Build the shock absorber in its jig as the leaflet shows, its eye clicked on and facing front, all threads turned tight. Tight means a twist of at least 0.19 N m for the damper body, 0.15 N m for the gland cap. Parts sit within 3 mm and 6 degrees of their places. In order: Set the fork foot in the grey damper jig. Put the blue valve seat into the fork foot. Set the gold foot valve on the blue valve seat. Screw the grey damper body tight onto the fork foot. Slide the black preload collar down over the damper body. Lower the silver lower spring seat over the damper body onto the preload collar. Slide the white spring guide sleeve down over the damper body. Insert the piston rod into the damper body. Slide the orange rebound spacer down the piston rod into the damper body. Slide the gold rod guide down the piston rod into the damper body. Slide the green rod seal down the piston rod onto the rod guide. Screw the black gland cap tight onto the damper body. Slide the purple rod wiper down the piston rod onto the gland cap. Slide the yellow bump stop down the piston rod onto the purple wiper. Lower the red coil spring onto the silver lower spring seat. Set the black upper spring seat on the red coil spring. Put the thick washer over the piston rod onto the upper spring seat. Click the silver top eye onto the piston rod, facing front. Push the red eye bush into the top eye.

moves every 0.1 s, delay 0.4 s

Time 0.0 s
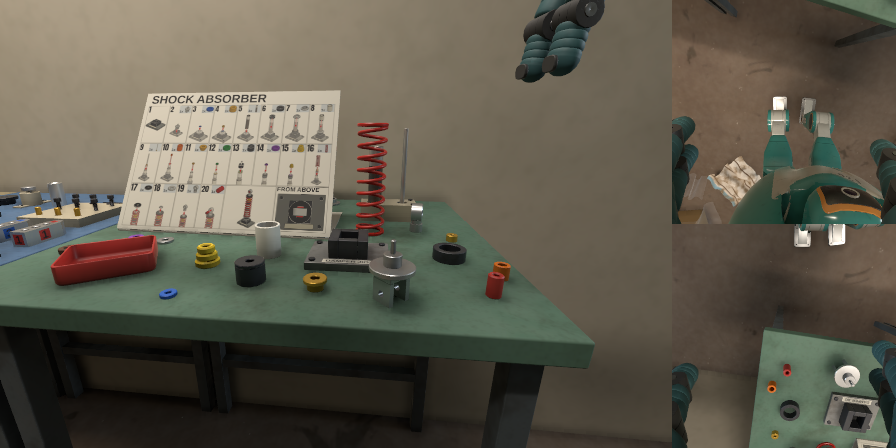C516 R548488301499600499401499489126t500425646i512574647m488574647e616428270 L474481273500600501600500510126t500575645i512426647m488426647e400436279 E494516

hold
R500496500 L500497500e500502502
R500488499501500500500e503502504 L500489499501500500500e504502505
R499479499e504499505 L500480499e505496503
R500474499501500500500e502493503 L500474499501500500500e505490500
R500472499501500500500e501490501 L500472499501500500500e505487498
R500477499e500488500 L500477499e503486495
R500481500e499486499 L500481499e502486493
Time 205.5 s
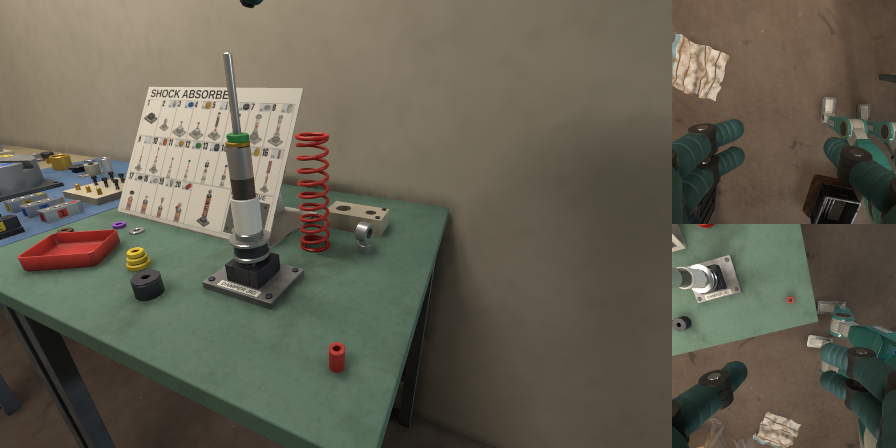C524 R494484305499600500583501444055t500463645i512535647m488535646e562438334 L381492180500600501570500571060t500539645i512462646m488462646e426437115 E454525

B524539435
B524539435
B524539436
B524538437
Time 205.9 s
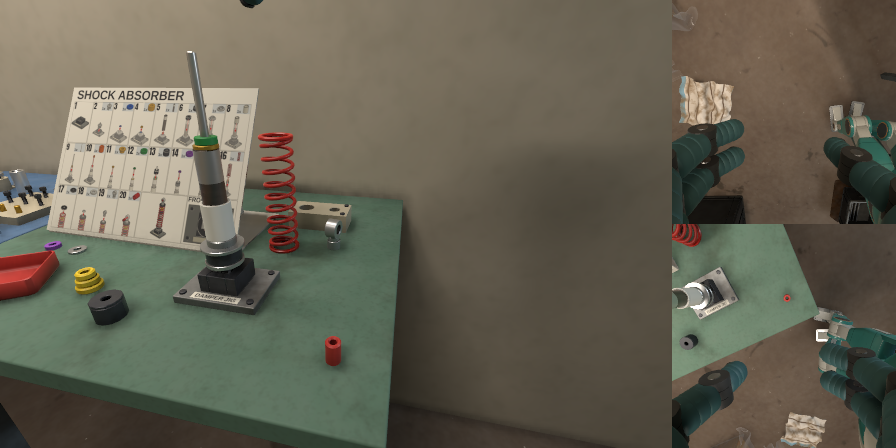C524 R494484305499600500583501444055t500463645i512535647m488535646e562438333 L381492180500600501570500571060t500539645i512462646m488462646e426437115 E454525

B524538438
B523537439
B522537439
B522536440
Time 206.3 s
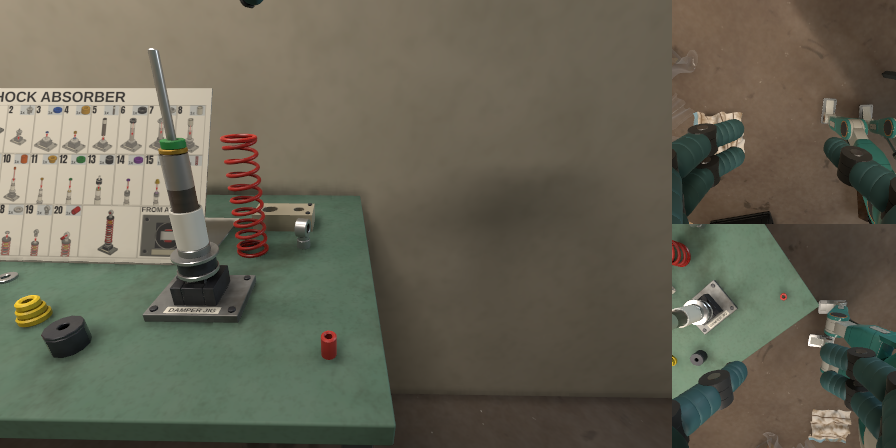C524 R494484305499600500583501444055t500463645i512535647m488535646e563437332 L381492180500600501570500571060t500539645i512462646m488462646e421437116 E454525

B522536441
B522535442
B521534444
B521534445
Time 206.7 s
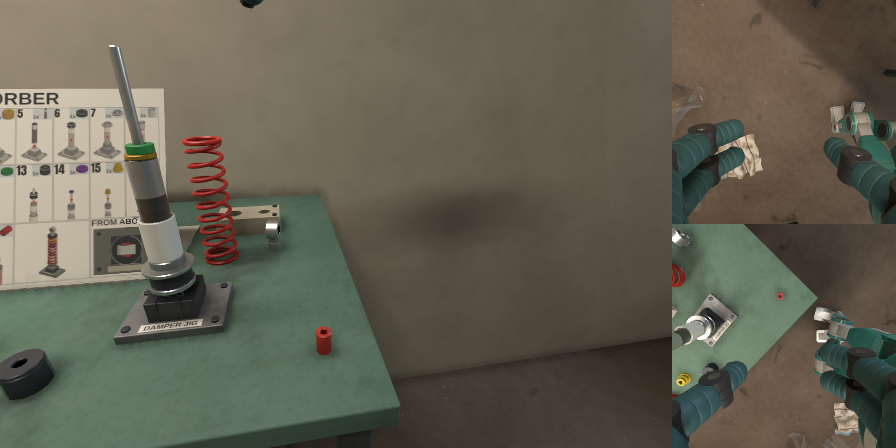C524 R494484305499600500583500444055t500463645i512535647m488535646e562437333 L381492180500600501570500571060t500539645i512462646m488462646e425437115 E454525

B520533447
B519532448
B518531449
B518530451
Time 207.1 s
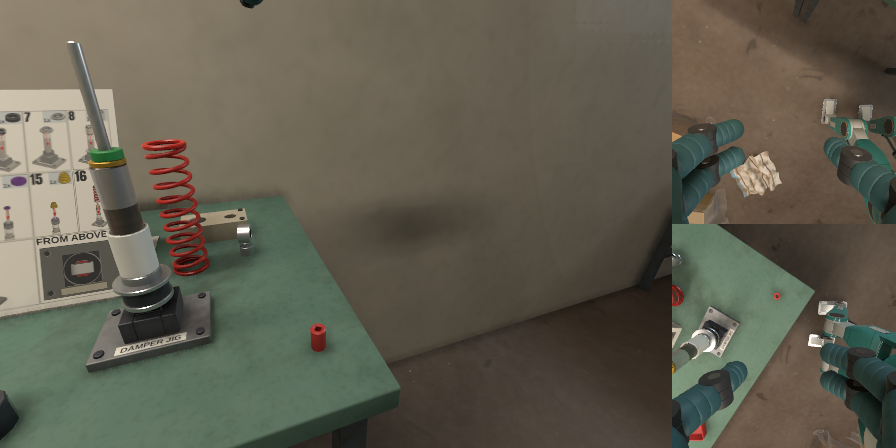C524 R494484305499600500583500444055t500463645i512535647m488535646e563437333 L381492180500600501570500571060t500539645i512462646m488462646e425437115 E454525

B517528454
B517527455
B516527456
B515526459
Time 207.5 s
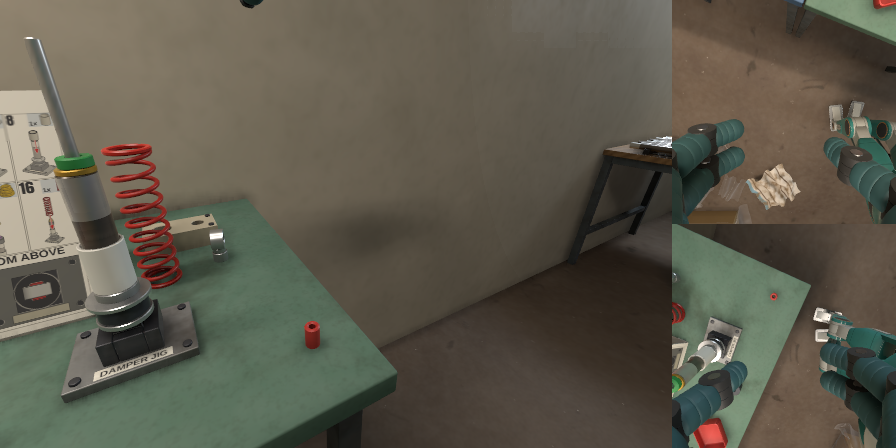C524 R494484305499600500583500444055t500463645i512535647m488535646e562437333 L381492180500600501570500571060t500539645i512462646m488462646e425437115 E454525

B514524461
B513522463
B513521465
B512520467
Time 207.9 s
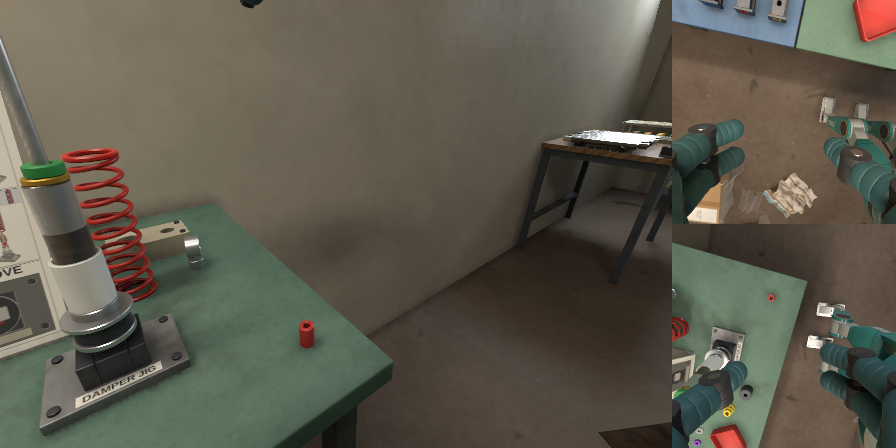C524 R494484305499600500583500444055t500463645i512535647m488535646e563437333 L381492180500600501570500571060t500539645i512462646m488462646e424437115 E454525

B511519469
B510518472
B509516475
B508515477
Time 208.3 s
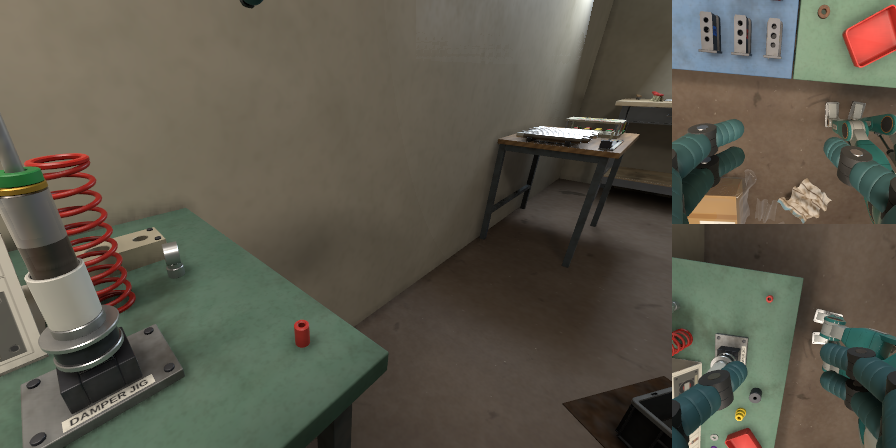C524 R494484305499600500583500444055t500463645i512535647m488535646e563437332 L381492180500600501570500571060t500539645i512462646m488462646e424437116 E454525

B507513479
B507511481
B506510484
B505509487
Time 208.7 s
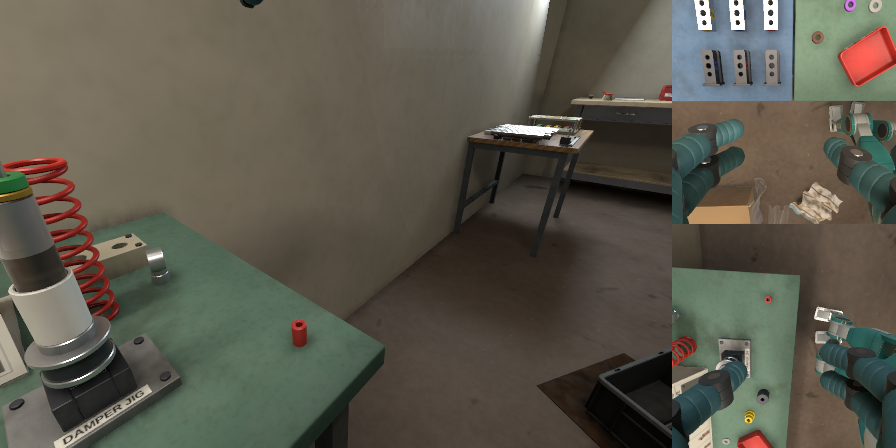C524 R494484305499600500583500444055t500463645i512535647m488535646e563437332 L381492180500600501570500571060t500539645i512462646m488462646e423437116 E454525

B503507489
B502505492
B502503494
hold
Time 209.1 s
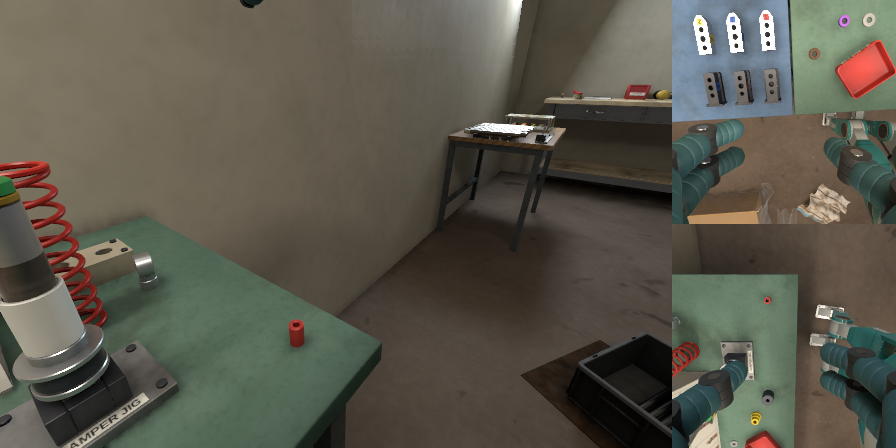C524 R494484305499600500583500444055t500463645i512535647m488535646e563437332 L381492180500600501570500571060t500539645i512462646m488462646e422437116 E454525

hold
hold
hold
hold
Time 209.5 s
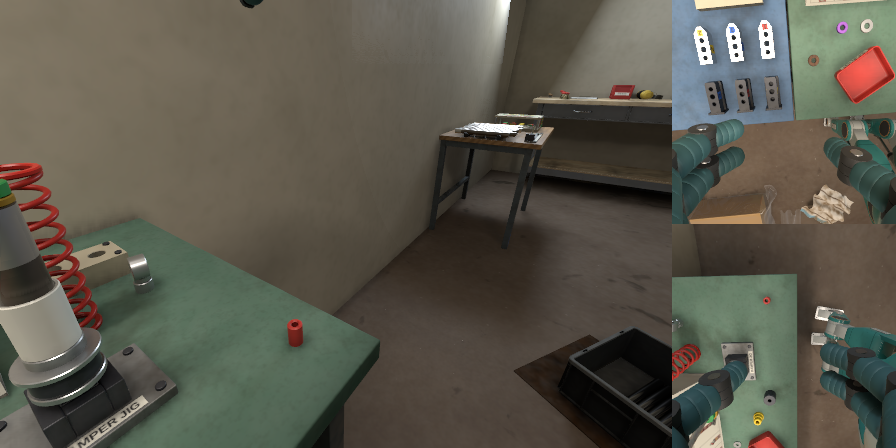C524 R494484305499600500583500444055t500463645i512535647m488535646e563438332 L381492180500600501570500571060t500539645i512462646m488462646e421437116 E454525

hold
hold
E513500
E538500
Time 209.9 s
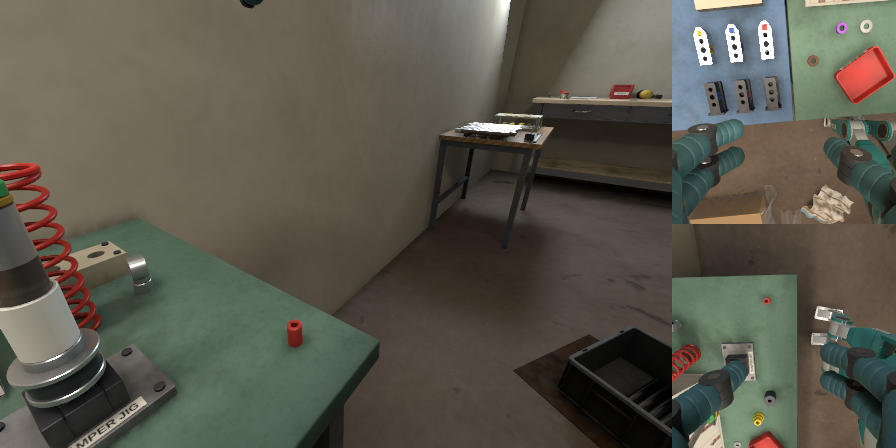C524 R494484305499600500583500444055t500463645i512535647m488535646e563437332 L381492180500600501570500571060t500539645i512462646m488462646e421437116 E454525

E571500
E603500
E628500
E643500
E646500
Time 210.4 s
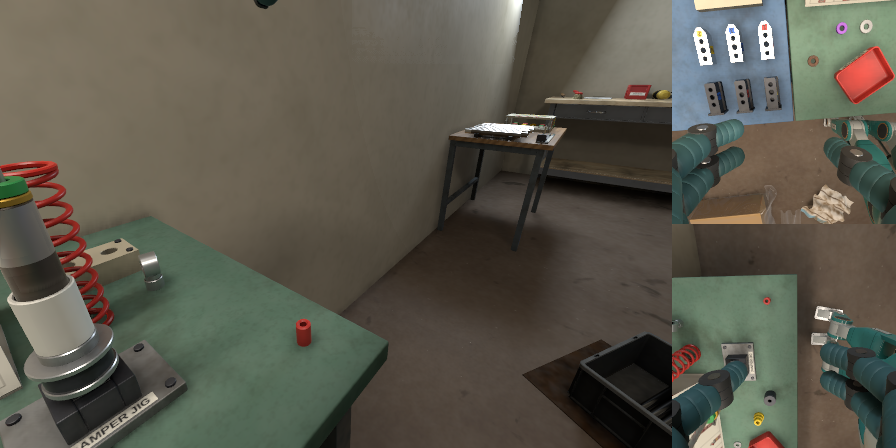C524 R498484306499600500579500439055t500463645i512535647m488535646e568437328 L379492186500600501574500568060t500539645i512462646m488462646e416437121 E457525

E637500
E617500
E587500
E552500
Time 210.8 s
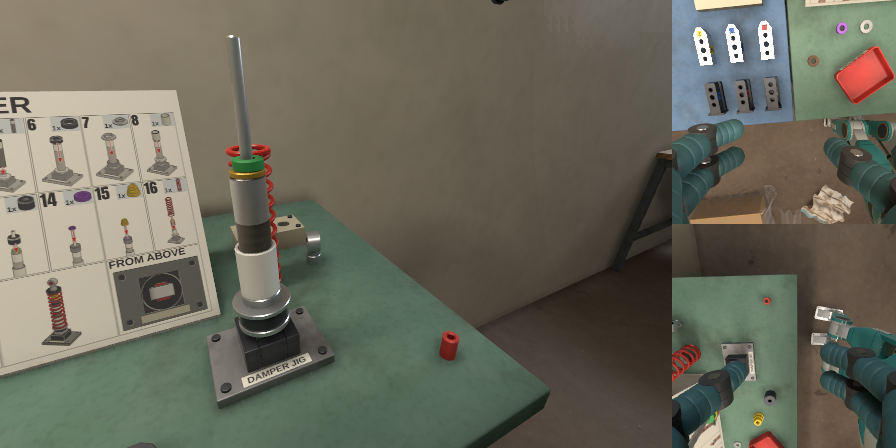C524 R536484297499600500541500409055t500463645i512535647m488535646e609437283 L374492249500600501597500524060t500539645i512462646m488462646e375437174 E486525

hold
hold
hold
hold
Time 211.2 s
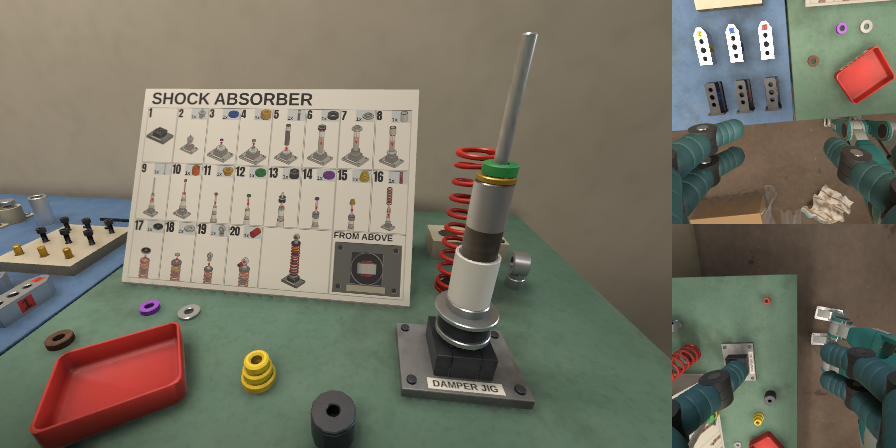C524 R567484268500600500488500401055t500463645i512535647m488535646e622437219 L404492310501600501596500471060t500539645i512462646m488462646e366437245 E517525

hold
hold
R495503502500498500500
R487507506500496500500
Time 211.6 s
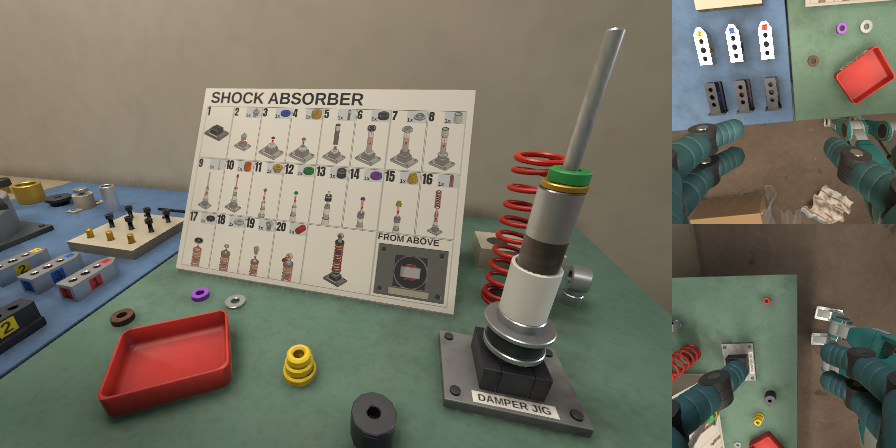C524 R570484262500600500479500402055t500463645i512535647m488535646e621437208 L411492318501600501593500463060t500539645i512462646m488462646e368437257 E522525

R476513511500493500500
R466519516500490500500
R459523519500488500500
R456524520500487500500
R455525520500487500500e474507546
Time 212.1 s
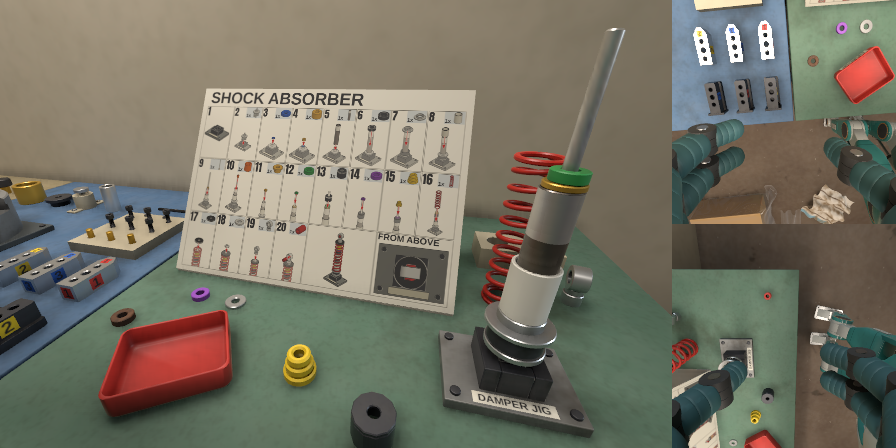C524 R566487264500600500484500401055t500463645i512535647m488535646e620438211 L411492318501600501593500463060t500539645i512462646m488462646e368437257 E522525

R455525520500487500500
R455525520501487500500
R455525520501487501500
R456525520500487501500
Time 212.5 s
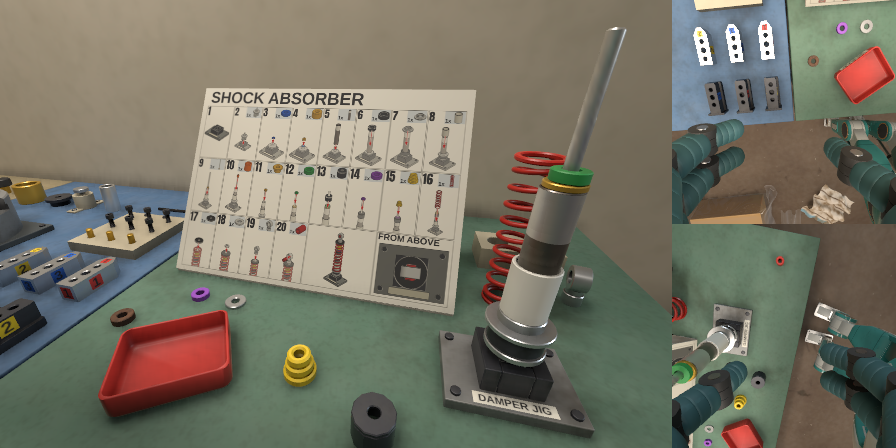C524 R549496272500600500502500400055t500463645i512535647m488535646e613441230 L411492318501600500593500463060t500539645i512462646m488462646e368437257 E522525

R457527520500486500500
R462533518501486500500
R468540514501486500500
R476546511501487500500
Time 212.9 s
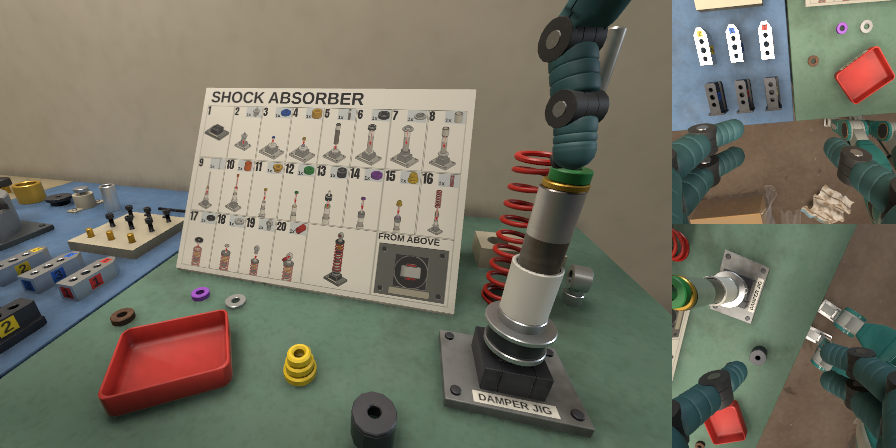C524 R529507281500600500522500402055t500463645i512535647m488535646e599446248 L411492318501600501593500463060t500539645i512462646m488462646e368437257 E522525

R481549509501487500500e479527512
R485548507501489500500e483526509
R488543505501491501500e486525506
R494533502500495501500
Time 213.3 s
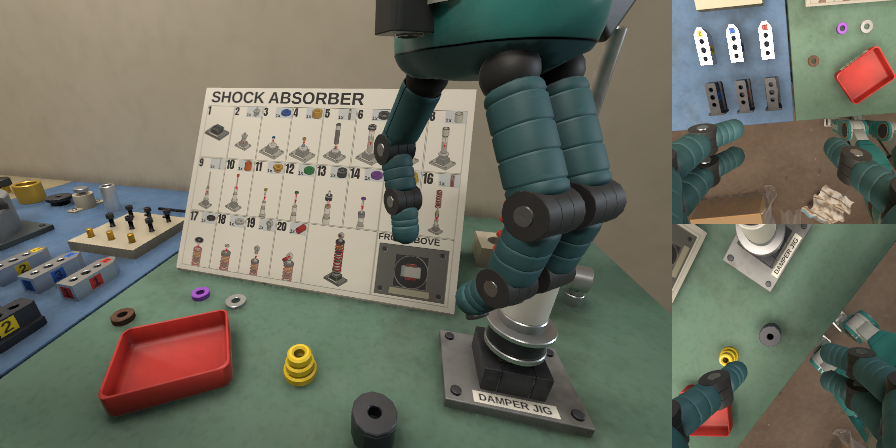C524 R513523288500600499542499409055t500463645i512535647m488535646e583455261 L411492318501600501593500463060t500539645i512462646m488462646e368437257 E522525

R498519501
R500510500
hold
hold
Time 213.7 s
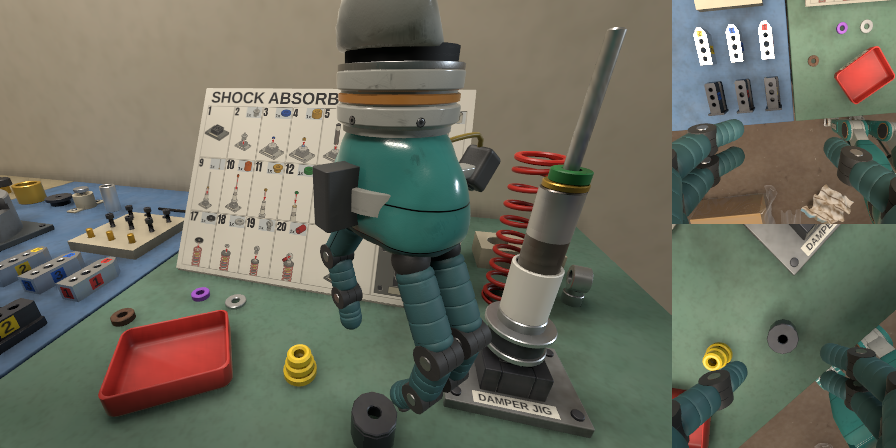C524 R507543291500600500555500416055t500463645i512535647m488535646e575467265 L411492318501600501593500463060t500539645i512462646m488462646e368437257 E522525

hold
hold
hold
R500499500
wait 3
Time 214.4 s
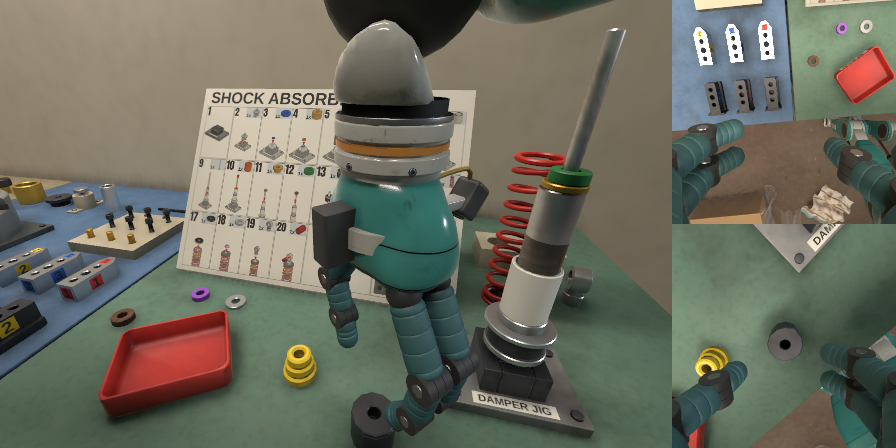C524 R507547291500600500555500416055t500463645i512535647m488535646e574470265 L411492318501600501593500463060t500539645i512462646m488462646e368437257 E522525

R500503500t500501500i500499500m500499500
R500507500t500504500i500497500m500497500
R501515500t500503500
R501521500i500498500m500498500
R501523500t500505499i500495499m500495499
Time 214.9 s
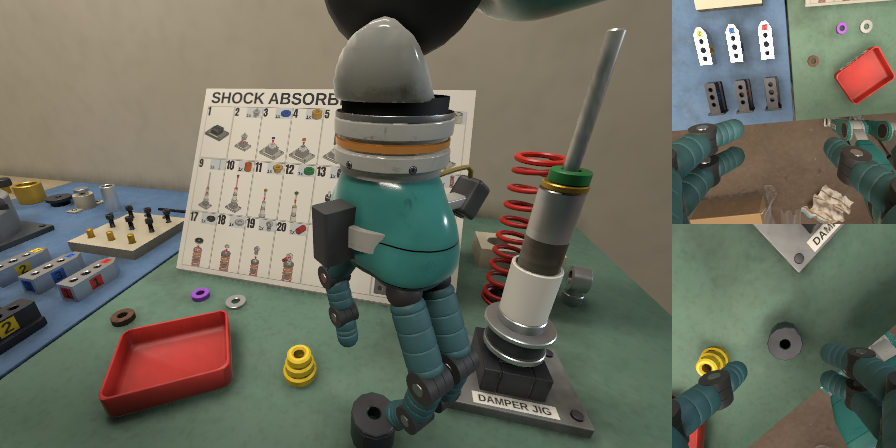C524 R507547291500600500555500416055t500463645i512535647m488535646e574470265 L411492318501600501593500463060t500539645i512462646m488462646e368437257 E522525

R500521500t500502500i500499500m500499500
R500516500500500499500t500505500i500496500m500496500
R500511500t500499501i500501501m500500501
R500505500
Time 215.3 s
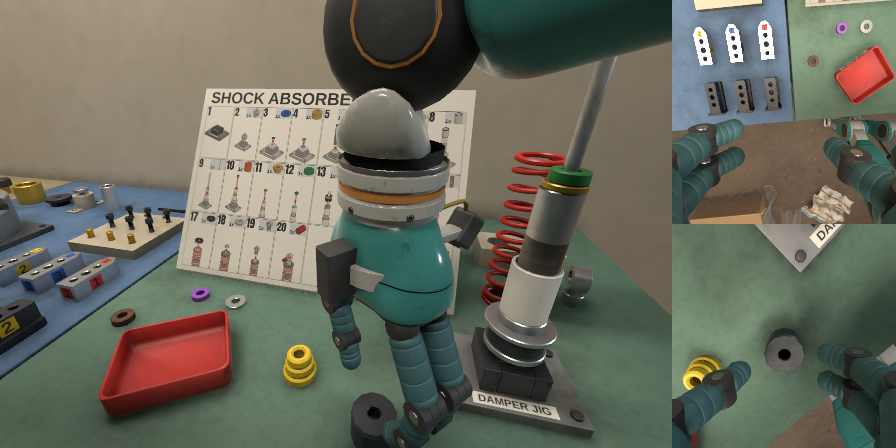C524 R507554291500600500555500416049t500466645i512533647m488533647e574474265 L411492318501600500593500463060t500539645i512462646m488462646e368437257 E522525

Rt500498500i500501500m500501500
hold
hold
Rt500504500i500496500m500496500
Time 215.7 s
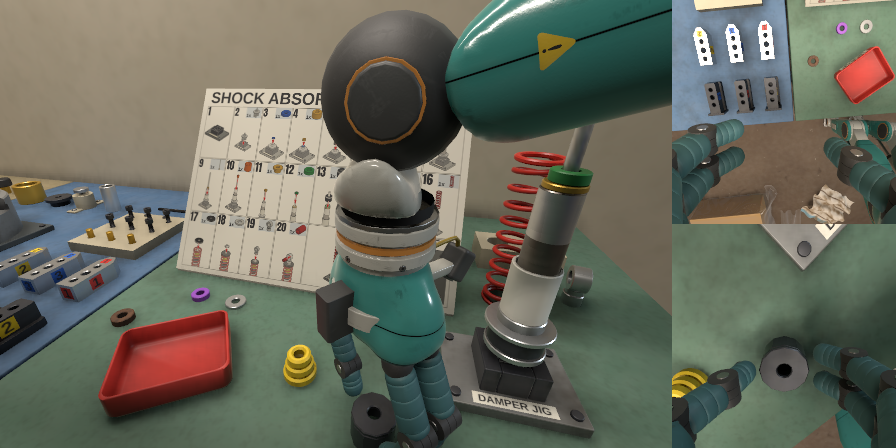C524 R507560291501600499555499416044t500469645i512530647m488530647e572478265 L411492318501600501593500463060t500539645i512462646m488462646e368437257 E522525

Rt500505500i500495500m500495500
Rt500505500i500495500m500495500
Rt500505500i500495500m500495500
Rt500505500i500495500m500495500
Rt500499500i500495500m500495500
Rt500501500i500499500m500499500
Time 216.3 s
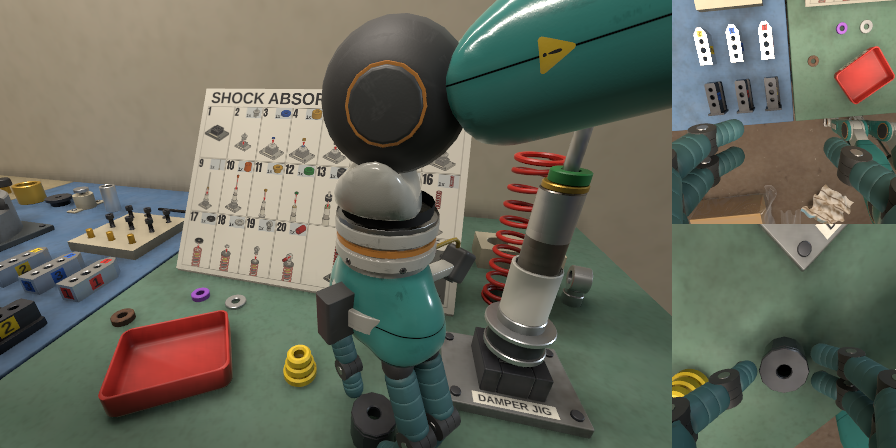C524 R507560291500600500555499416039t500472645i512527647m488527647e572478265 L411492318501600501593500463060t500539645i512462646m488462646e368437257 E522525

Rt500507498i500496499m500496499
Rt500515496i500493498m500492498
Rt500518494i500489496m500488496
Ri500488496
Rt500516494i500487496m500486496
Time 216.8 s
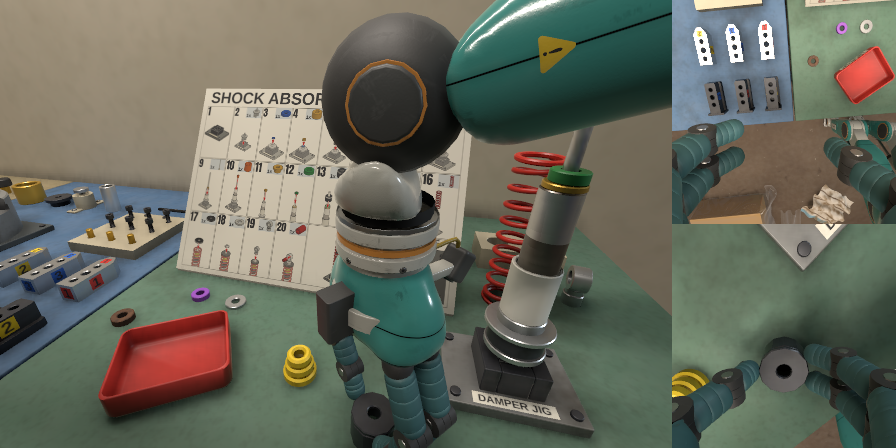C524 R507560291500600500555499416033t500473646i512523647m488524647e572478265 L411492318501600501593500463060t500539645i512462646m488462646e368437257 E522525

hold
hold
hold
hold
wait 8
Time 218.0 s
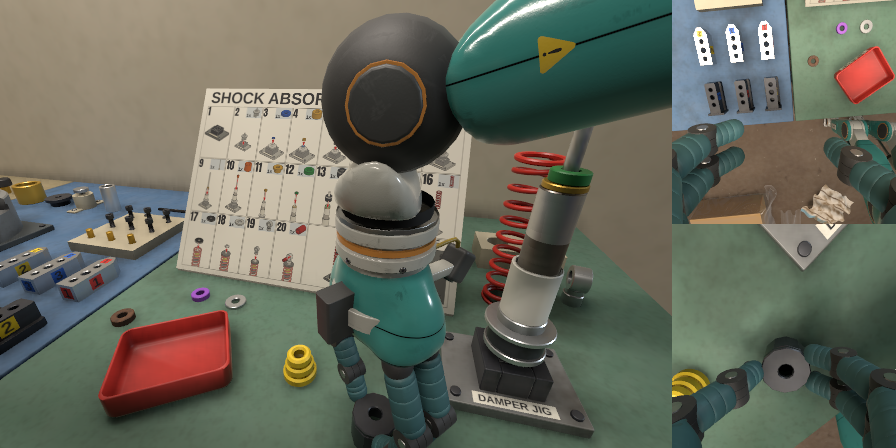C524 R507560291500600500555499416029t500477645i512523646m488523647e572478265 L411492318501600501593500463060t500539645i512462646m488462646e368437257 E522525

R501493500
R501485500500499500500
R503473501500495500500
R506464501500490500500
R509458503500486500500
R511458503500483500500
R511458502500481500500
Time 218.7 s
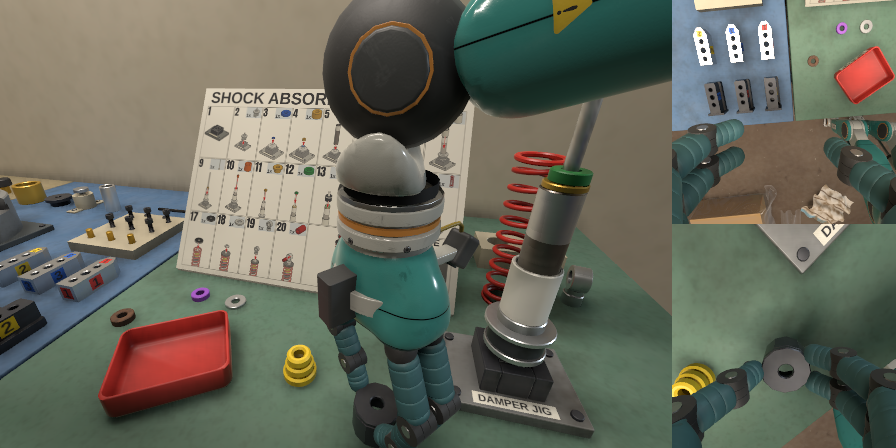C524 R507556291500600500556500417029t500477645i512523646m488523647e573476265 L411492318501600500593500463060t500539645i512462646m488462646e368437257 E522525

R511458502500481500500
R511458503499481500500
R511458503499481499500
R511459503500482499500
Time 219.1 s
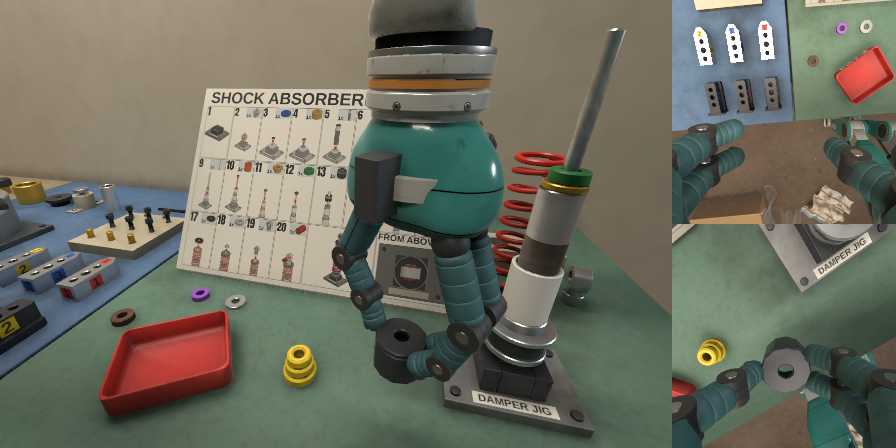C524 R512538292500600501573500432029t500477645i512523646m488523647e578466264 L411492318501600501593500463060t500539645i512462646m488462646e368437257 E522525

R511458503500482500500
R512458503499481500500
R512458503499481500500
R511459503500482500500
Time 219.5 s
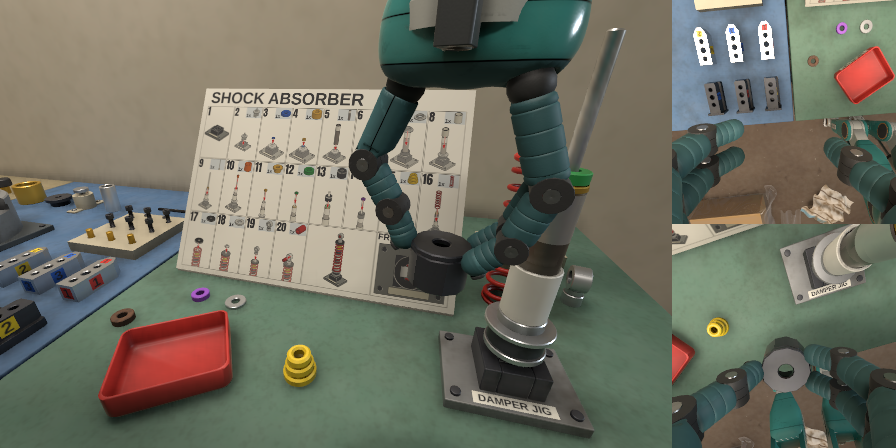C524 R516519293500600501590500456029t500477645i512523646m488523647e583456261 L411492318501600500593500463060t500539645i512462646m488462646e368437257 E522525

R512459503500482499500
R514459503500481499500
R517461504500481500500
R524467505499481500500
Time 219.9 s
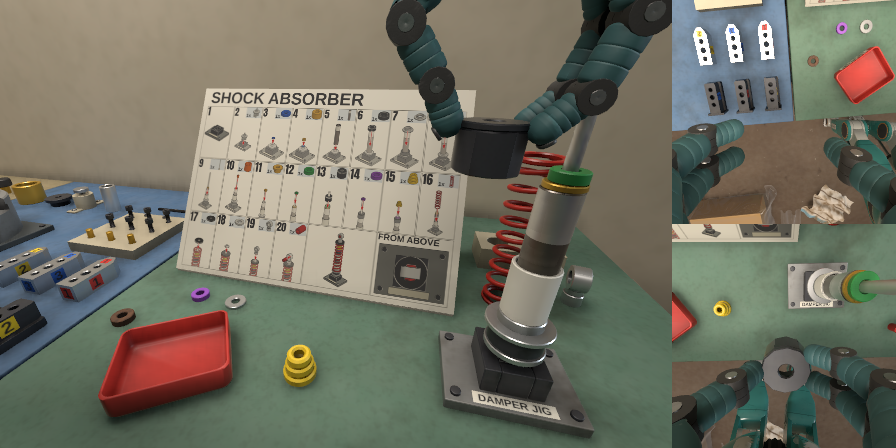C524 R521503294500600500598500480029t500477645i512523646m488523647e586448258 L411492318501600500593500463060t500539645i512462646m488462646e368437257 E522525

R530475507499481500500
R535486508500482500500e516495487
R537497508500483499500e516493485
R527505506500488499500e512497489
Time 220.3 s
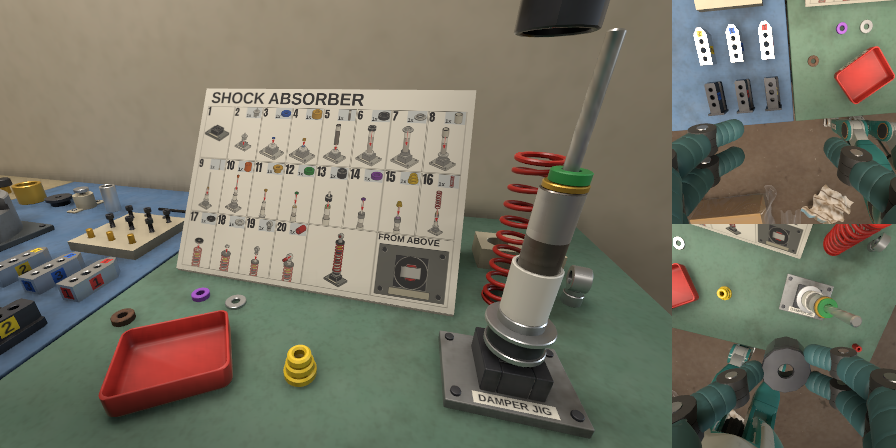C524 R528483296500600501599500512029t500477645i512523646m488523647e588441254 L411492318501600501593500463060t500539645i512462646m488462646e368437257 E522525

R512509503500494500500
R504508501
hold
hold
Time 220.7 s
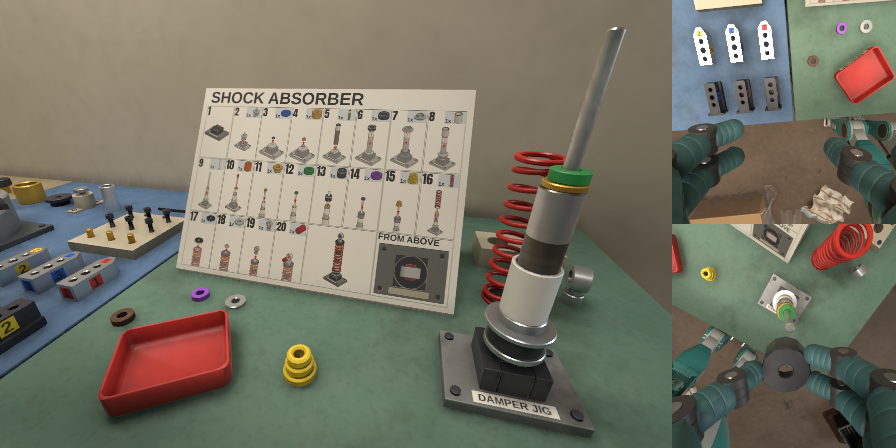C524 R542479299500600500594500535029t500477645i512523646m488523647e594438249 L411492318501600500593500463060t500539645i512462646m488462646e368437257 E522525

hold
R497500503
R494502507501500499500
R491505510502500499500
R490509511502500500500
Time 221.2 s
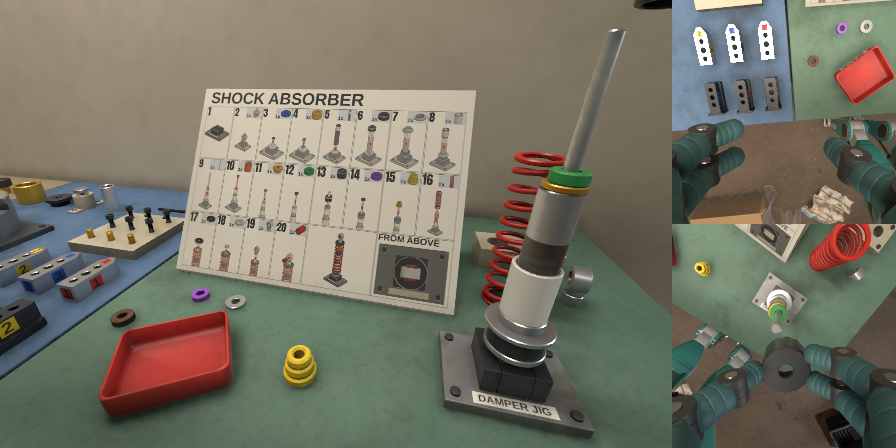C524 R545481300500600500592500540029t500477645i512523646m488523647e596439248 L411492318501600501593500463060t500539645i512462646m488462646e368438257 E522525

R494515507
R499518502
R500514500
R500509500
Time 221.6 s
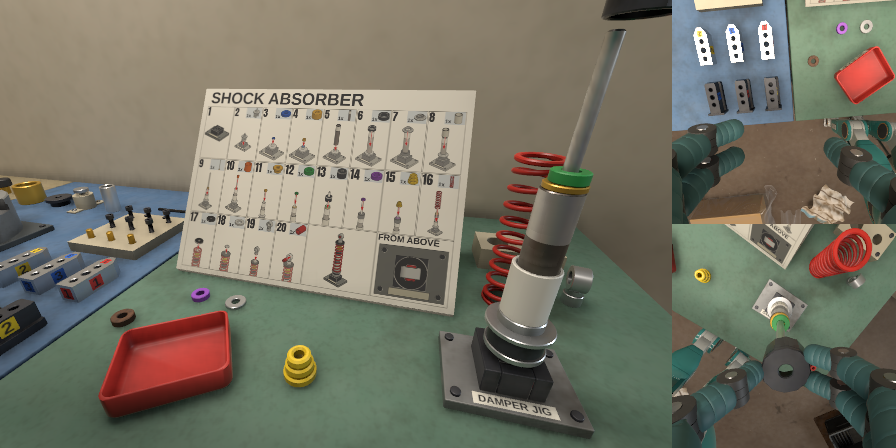C524 R542483303500600502592499540029t500477645i512523646m488523647e594440250 L411492318501600501593500463060t500539645i512462646m488462646e368437257 E522525

R500507500
R500506500
hold
hold
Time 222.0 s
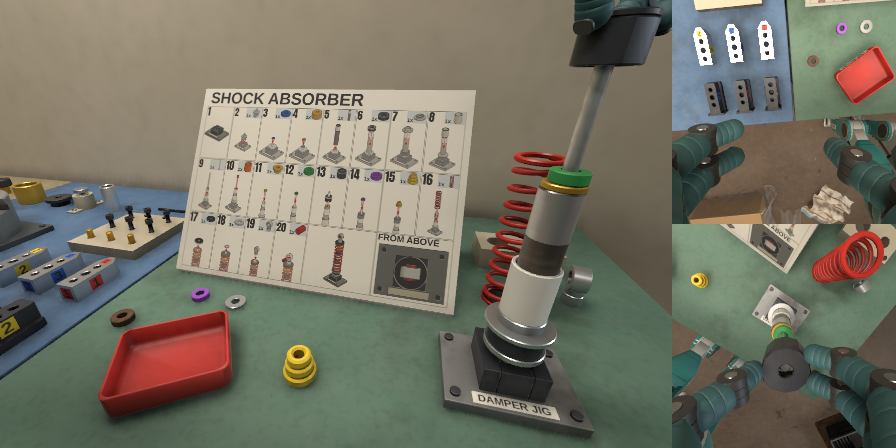C524 R541489304500600502592499539029t500477645i512523646m488523647e593443251 L411492318501600500593500463060t500539645i512462646m488462646e368438257 E522525

hold
R500503500
R500509500
R500517499
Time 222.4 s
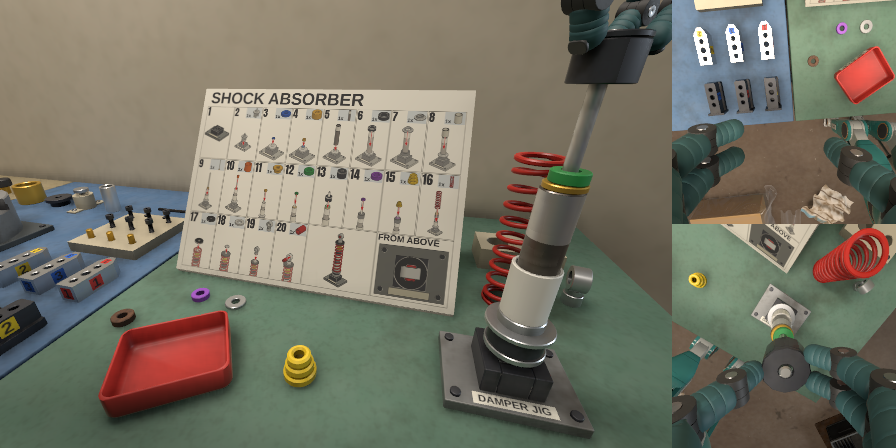C524 R541491304500600502592499539029t500477645i512523646m488523647e594444251 L411492318501600501593500463060t500539645i512462646m488462646e368437257 E522525

R499522499
R499525500
R499524500
R500518500
R500511500
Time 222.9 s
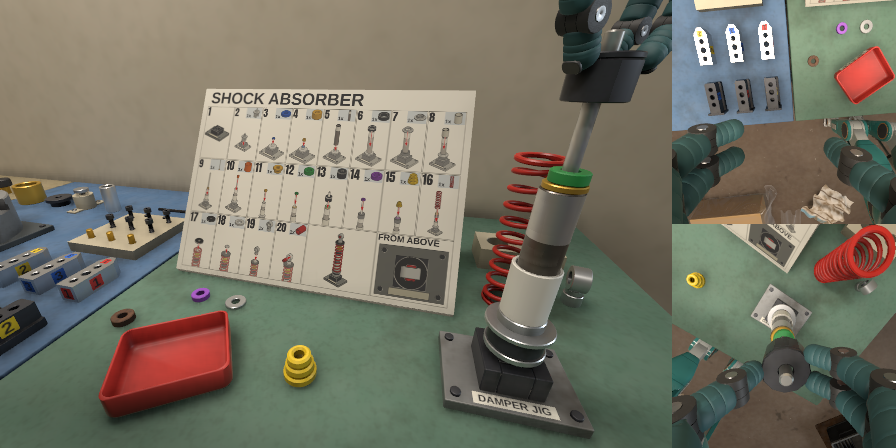C524 R541495304500600502592499539029t500477645i512523646m488523647e594446252 L411492318501600501593500463060t500539645i512462646m488462646e368438257 E522525

R500505500
hold
hold
hold
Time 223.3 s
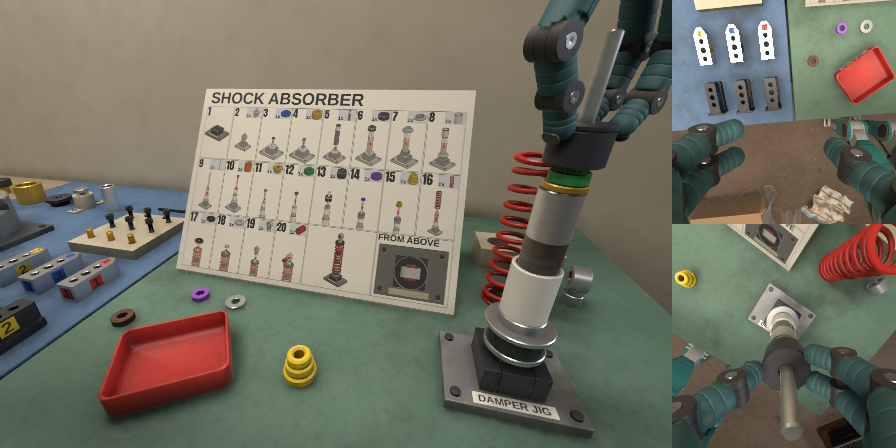C524 R541505304500600502592499539029t500477645i512523646m488523647e595451252 L411492318501600500593500463060t500539645i512462646m488462646e368437257 E522525

R500501500
R500503500
R500505500
R500505500500499501500
R500505499
R500505499
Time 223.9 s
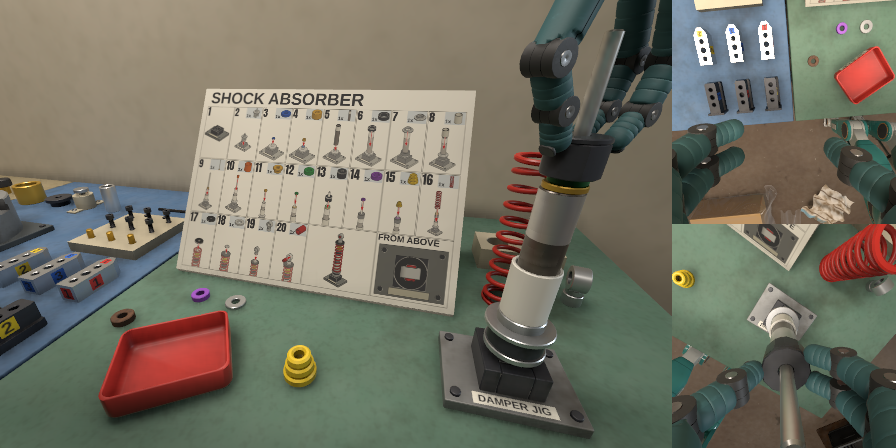C524 R541507304500600502592499539029t500477645i512523646m488523647e596452252 L411492318501600501593500463060t500539645i512462646m488462646e368438257 E522525

R500505500
R499505500
R500505500
R500504500
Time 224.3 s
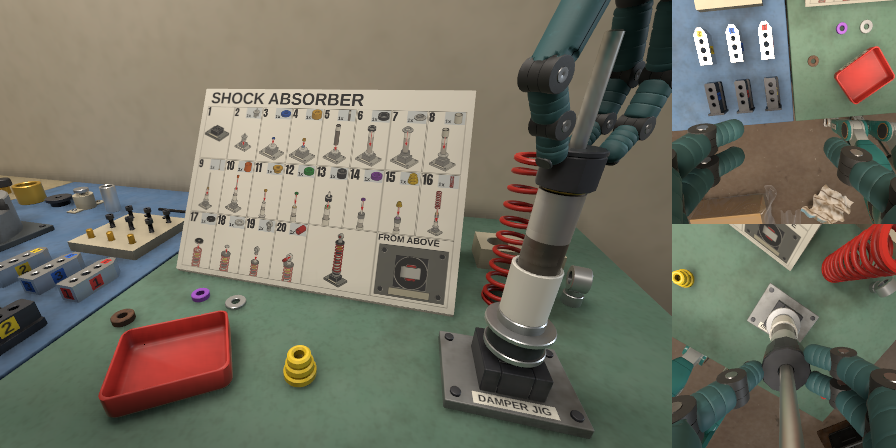C524 R541509304499600502592500540029t500477645i512523646m488523647e596453252 L411492318501600500593500463060t500539645i512462646m488462646e368437257 E522525

R500500500
hold
R500500500
hold
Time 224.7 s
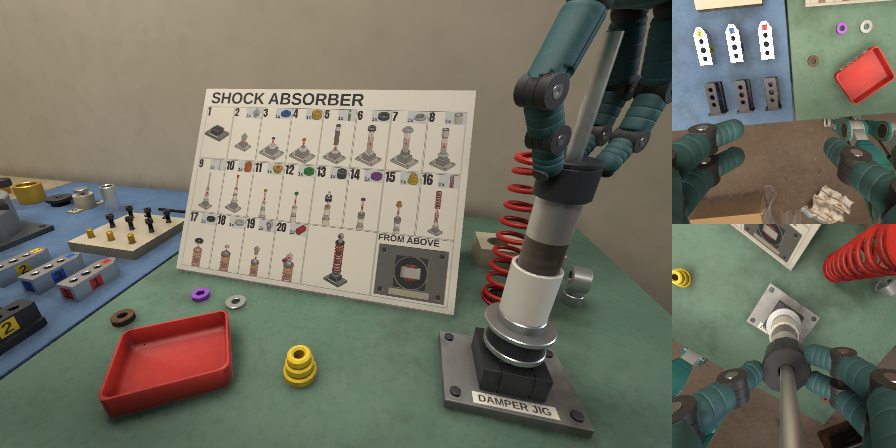C524 R541511304499600503592500540029t500477645i512523646m488523647e596454253 L411492318501600501593500463060t500539645i512462646m488462646e368438257 E522525

hold
hold
R500500500500514500500
R500500500500529501500t500522492i500482494m500480493
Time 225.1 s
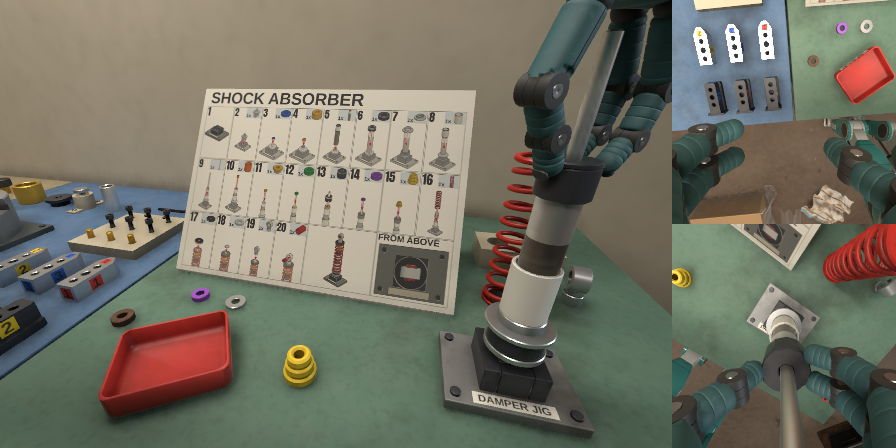C524 R541511304499600502592500540029t500477645i512523646m488523647e596454253 L411492318501600500593500463060t500539645i512462646m488462646e368438257 E522525

R500500501501540502500t500524491i500480493m500479492
R501500501501549502500t500524490
R501500500500553502500
R501500500500554502500
R500500501500554502500t500525490e498492499
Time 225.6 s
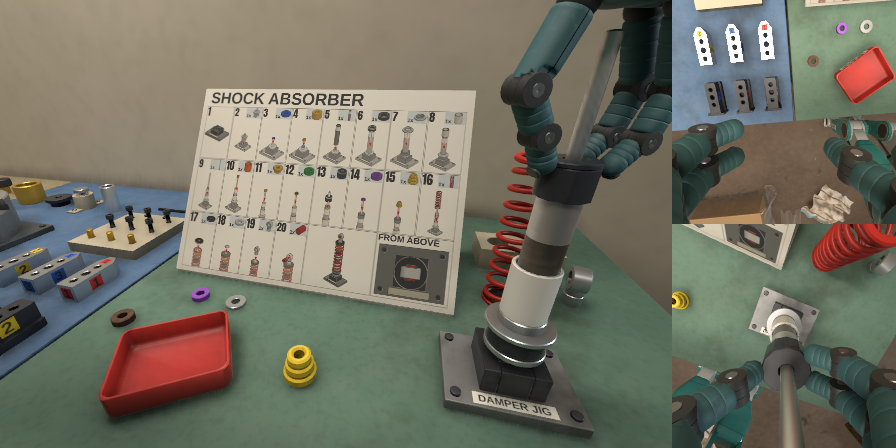C524 R541511304499600503599500512029t500477645i512522646m488523647e596454253 L411492318501600501593500463060t500539645i512462646m488462646e368437257 E522525

R500500500500554502500
R501500500500553502500
R501500500500554502500
R501500500501554502500
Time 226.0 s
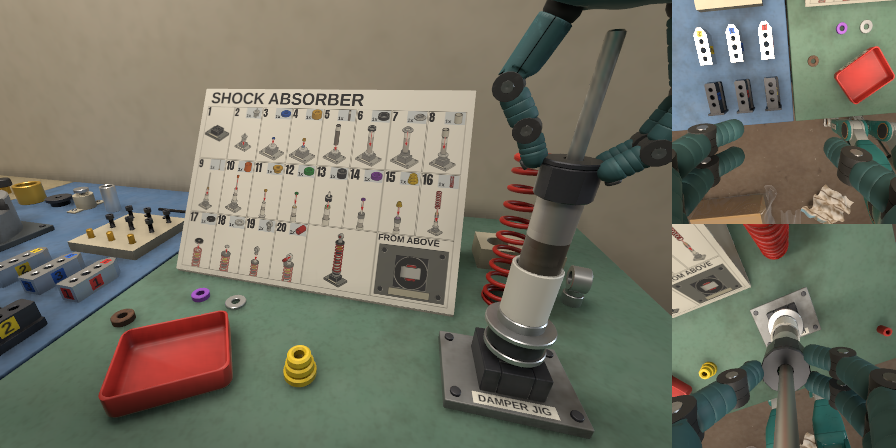C524 R541511304499600503579502438028t500477645i512522646m488522646e596453252 L411492318501600501593500463060t500539645i512462646m488462646e368438257 E522525

R501500500501554502500
R501500500501554502500e499492499
R501500500500554502500
R501500499500553502500
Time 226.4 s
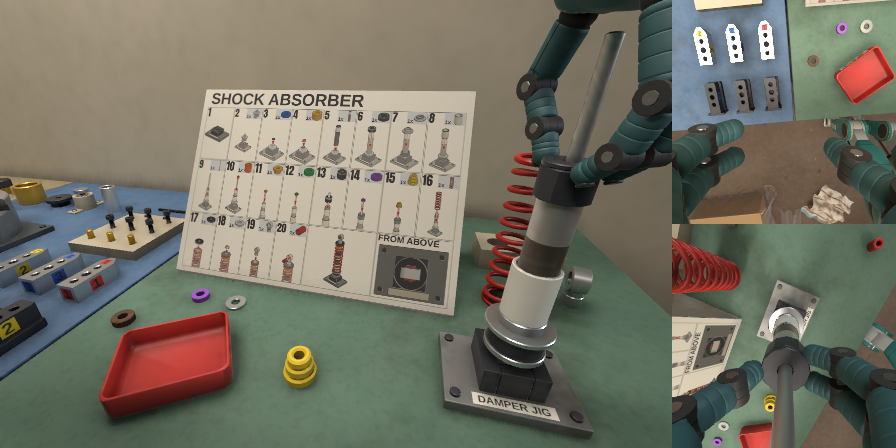C524 R541511304499600502510502400028t500476645i512522646m488522646e596450252 L411492318501600500593500463060t500539645i512462646m488462646e368438257 E522525

R501500499501553502500
R501500499501554501500
R500500499500554501500e497491499
R499500500500554502500
